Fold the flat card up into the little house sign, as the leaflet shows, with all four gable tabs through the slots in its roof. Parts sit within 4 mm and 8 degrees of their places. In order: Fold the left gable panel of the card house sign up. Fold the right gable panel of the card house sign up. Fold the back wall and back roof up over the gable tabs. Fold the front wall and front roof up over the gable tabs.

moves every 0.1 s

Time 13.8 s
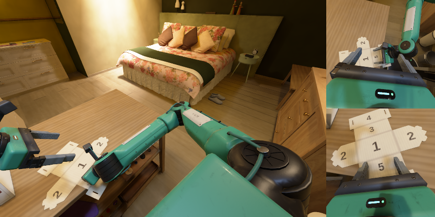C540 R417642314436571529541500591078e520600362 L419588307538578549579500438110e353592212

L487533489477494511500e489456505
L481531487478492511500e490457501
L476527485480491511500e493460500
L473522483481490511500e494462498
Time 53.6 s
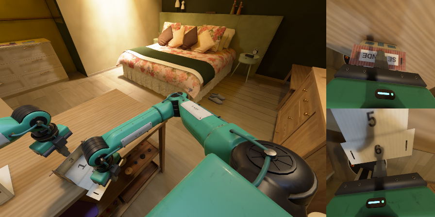C540 R445645304503600499529500596000e515588364 L395623321500600500531500595000e356561235

R495499501
hold
hold
hold
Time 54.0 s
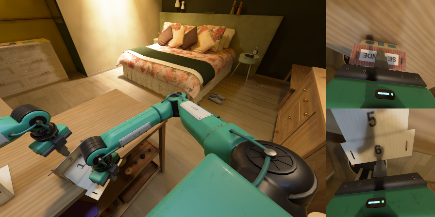C540 R444645305503600499529500596000e514588364 L395623321500600501531500595000e356561235

R498495501501500502500
R497492501501500503500
R497488501501501504500
R497485501501501504500
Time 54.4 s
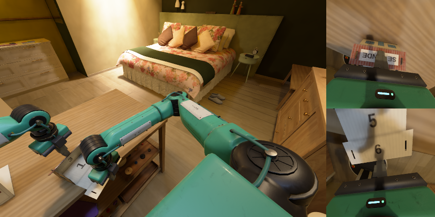C540 R444641305500600500530500595000e514587364 L394623321499600501531499595000e356561235

R495481502502500506500
R494479502503500509500
R491477503503500510500
R489476504503500510500
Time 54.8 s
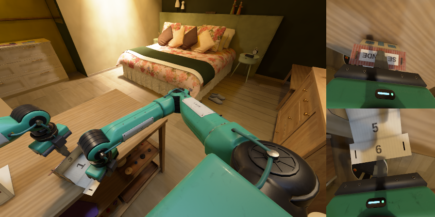C540 R441633305489599503529500596000e515583366 L394623321499600501531499595000e356561235

R487476504503500509500
R485478505503500508500
R481481506502500506500
R478483506501500504500
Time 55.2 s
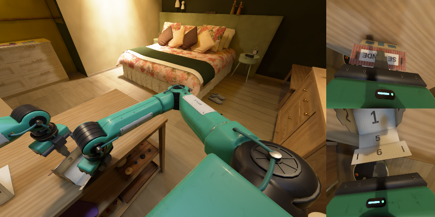C540 R434625308480598506529500596000e514579366 L394623321499600501531500595000e356561235

R476487507501500503500e488490498
R475490507501501503500
R476495507502500506500
R477499506503500509500
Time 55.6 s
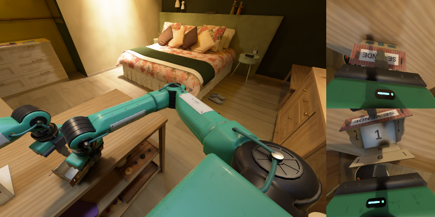C540 R425622310475597508530500595000e510576365 L395623321500600501531500595000e356561235

R480504507504500512500
R482510506505500515500
R484514506505500516500
R486511505504500515500
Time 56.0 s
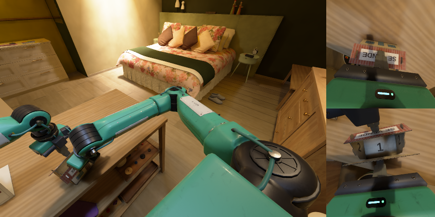C540 R417624313457589513530500596000e511581365 L395623321500600501531500595000e356561235

R493502502503500510500
hold
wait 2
R500500499
R499500500
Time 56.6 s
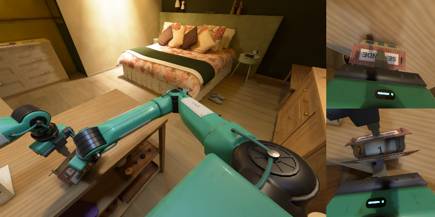C540 R415625313450585516529500596000e513583365 L395623321500600500531500595000e356561235

R498500500
R497500501
R496500501
R496500501
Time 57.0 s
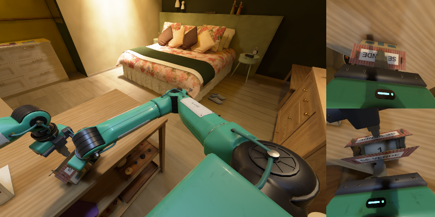C540 R414626314450585516530500596000e512583365 L395623321500600501531500595000e356561235

R496501500
R495502501
R495502501
R496502501
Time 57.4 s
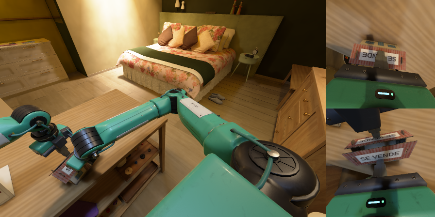C540 R413626314450585516529500596000e512583364 L395623321499600501531500595000e356561235

R496502501
R496503501
R496503501
R501499499 L501499499500500500500
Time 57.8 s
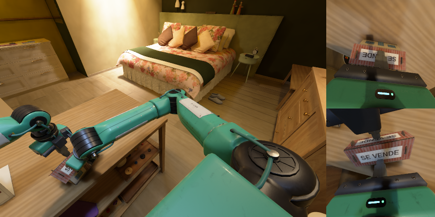C540 R412627315450585516529500596000e511584364 L394623321499600501531500595000e356561235

R501499499
hold
hold
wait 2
R503497499 L497497501
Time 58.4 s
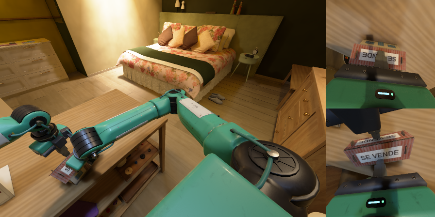C540 R412627314450585516530500596000e511584364 L395623321499600501531500595000e356561235

R507493498500500501500 L494493500500500501500
R514484496500500502500 L490485491501500504500
R522476493501500504540 L487479480503500507540
R531466490502500505540 L483472470504500510540
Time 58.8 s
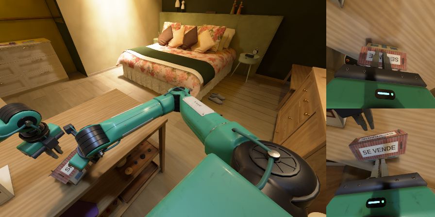C540 R419619312446583516530500596016e515582366 L390617316493600503531499595020e354558230

R535462488502500506540 L480467465504500512540
R531466491502500505540 L478464463503500513540
R523475493501500504540e513487505 L478465464503500512540
R512487496501500502540 L482472471503500510540
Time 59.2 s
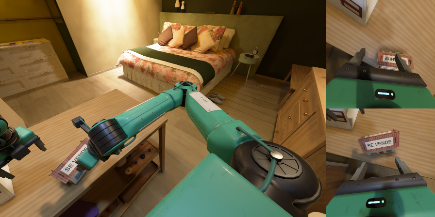C540 R430607309441578518529501596095e522577369 L380603302475597509531499595099e350549216

R504495499500500500525 L487479478502499507500
L494489488500499504500
L499495496500500502500
L501499500
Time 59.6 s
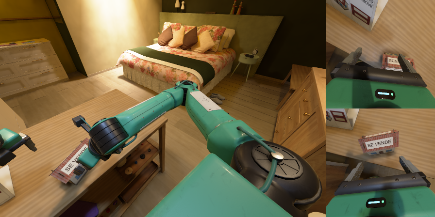C540 R430607309441579518529501596110e522576369 L378599298470595510531499595110e349546210

R501499499
hold
hold
hold
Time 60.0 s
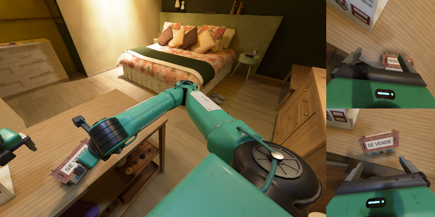C540 R430607309441579518529501596110e522575369 L378599298470595510531499595110e349546210

hold
hold
hold
hold
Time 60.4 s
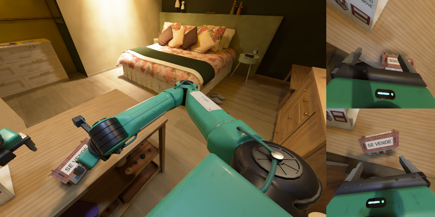C540 R430607309441579518529501596110e522575369 L378599298470595510531500595110e349546210

hold
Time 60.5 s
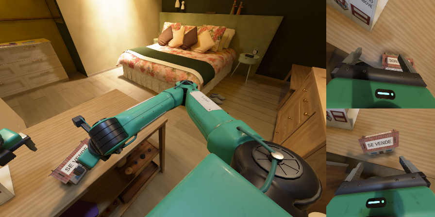C540 R430607309441579518529501596110e522575369 L378599298470595510531500595110e349546210

hold
hold
L501499499
done
